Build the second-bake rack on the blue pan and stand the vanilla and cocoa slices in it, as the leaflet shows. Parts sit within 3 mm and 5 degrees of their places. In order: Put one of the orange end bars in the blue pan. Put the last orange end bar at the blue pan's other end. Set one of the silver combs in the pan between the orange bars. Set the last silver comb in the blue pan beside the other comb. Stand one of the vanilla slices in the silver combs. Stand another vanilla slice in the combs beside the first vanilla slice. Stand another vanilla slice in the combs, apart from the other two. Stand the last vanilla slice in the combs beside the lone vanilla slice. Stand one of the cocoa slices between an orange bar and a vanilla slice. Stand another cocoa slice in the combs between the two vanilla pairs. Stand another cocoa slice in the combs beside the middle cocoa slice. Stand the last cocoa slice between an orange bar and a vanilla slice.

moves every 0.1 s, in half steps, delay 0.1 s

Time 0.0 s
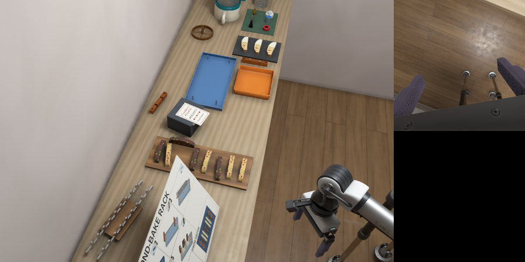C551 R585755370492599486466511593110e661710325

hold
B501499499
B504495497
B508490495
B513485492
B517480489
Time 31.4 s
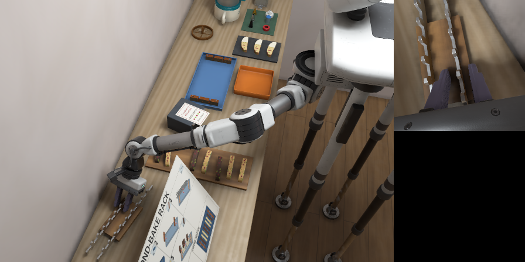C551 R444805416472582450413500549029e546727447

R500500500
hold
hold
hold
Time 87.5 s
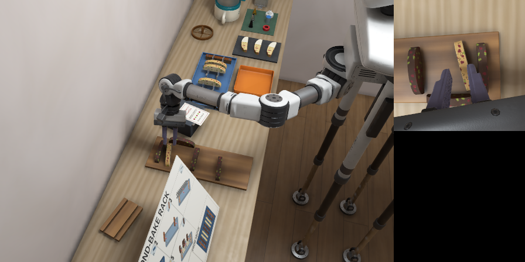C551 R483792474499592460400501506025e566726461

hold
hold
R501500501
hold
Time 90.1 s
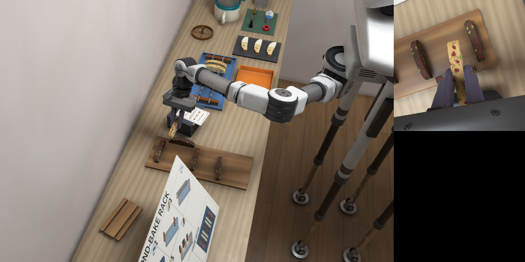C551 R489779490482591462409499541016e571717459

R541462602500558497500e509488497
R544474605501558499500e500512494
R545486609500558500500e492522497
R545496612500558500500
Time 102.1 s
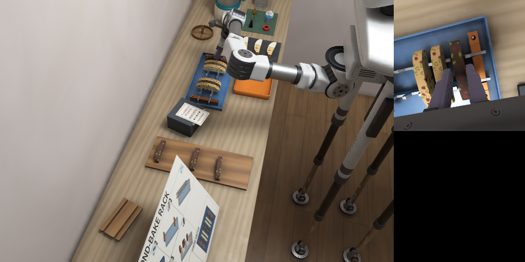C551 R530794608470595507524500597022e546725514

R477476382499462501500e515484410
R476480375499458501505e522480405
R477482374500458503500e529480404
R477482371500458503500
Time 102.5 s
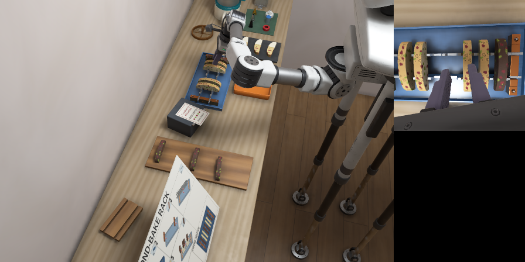C551 R526787587468595500501500600027e550720498

R477482371499458501500
R476480372499458501504
R477480374499458501500e543496416
R479482372499458501500e542520414
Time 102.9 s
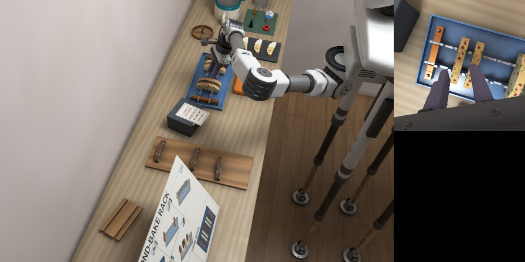C551 R522784561468594491472500596031e558716479

R479484372499458501500e545520420
R479488372497458503500e550506428
R479488372497458503500
R479492372497460503500
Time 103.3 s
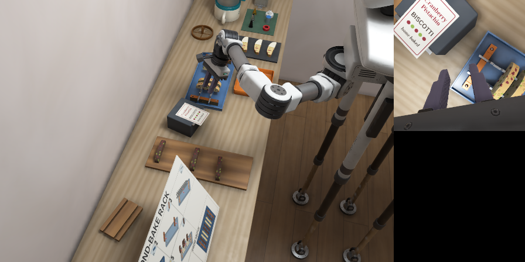C551 R518780535471594481445500583031e568718463

R477496371499458501500
R479502372497458500500
R480508374496458501500
R480516377497460503500
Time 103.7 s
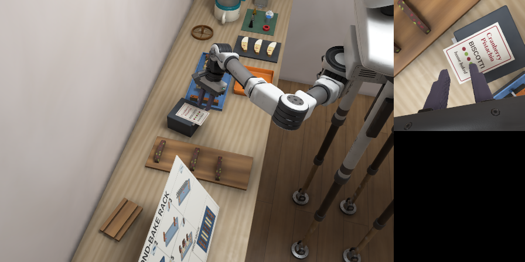C551 R514779509477593472423500564031e579717452

R482526378497458503500
R481536381497458500500
R483544385497460500500
R483550394497464500500
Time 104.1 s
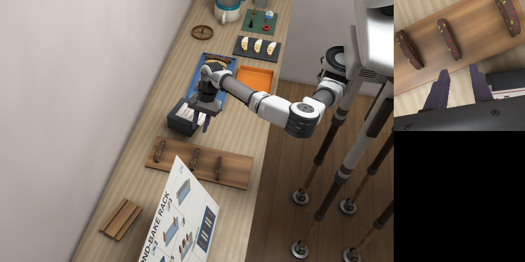C551 R510784484486593465408500539031e586720445

R489558426499474501500
R493562465499486501500
R497544491
R499518499
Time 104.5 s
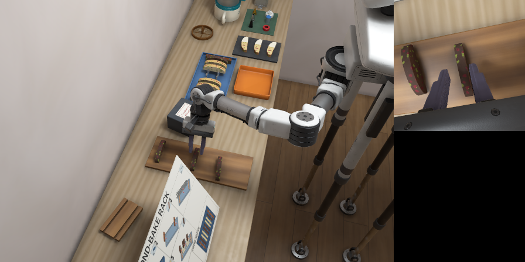C551 R508796468493592462402500520031e587726443

hold
hold
hold
hold
hold
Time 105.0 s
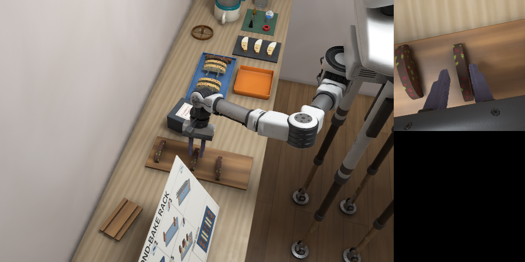C551 R508798468492592462402500520031e587727443

hold
R499512501
R496524501499502501500
R496532501
R497530500
R500520500
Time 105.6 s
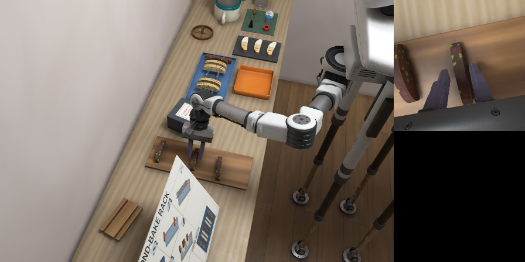C551 R507802468492592461402500521031e586729443

hold
hold
R500500500500500500482
hold
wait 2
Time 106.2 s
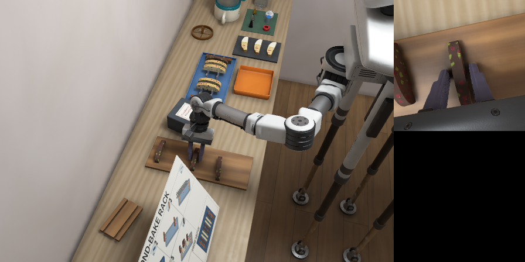C551 R507804468491592461402500521031e586730443

hold
hold
hold
hold
R501458501
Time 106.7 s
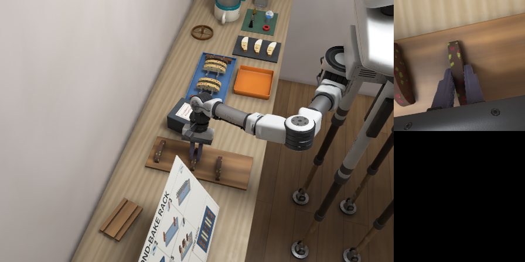C551 R507804468491592461402500521016e586730443

R504418507500502500500
R519410537500516500500e517456500
R537432573500532500500e518464499
R548448595499544499500e514470500
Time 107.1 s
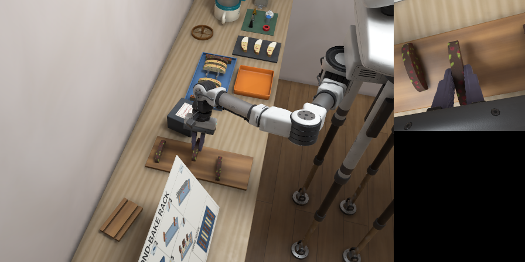C551 R510791473489592462404500528016e588724443

R553452602499546499500e510468504
R551458607501546499500
R548464609501546499500
R540472615501548499500
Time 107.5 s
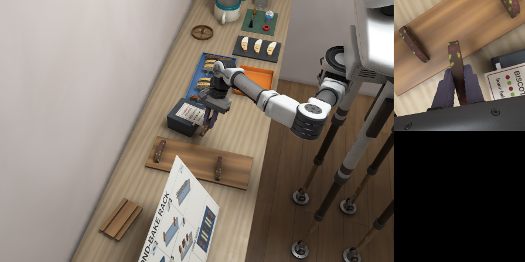C551 R520781494477592467418500557016e590717444

R534480621500548500500
R528488623500548500500
R524496625501548499500
R518500627501546499500
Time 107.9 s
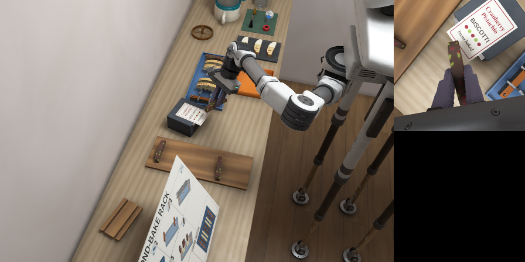C551 R526777518468592476441500581016e584714449

R517504629501546499500
R511508629500548500500
R506514629500548500500
R499520627500546500500
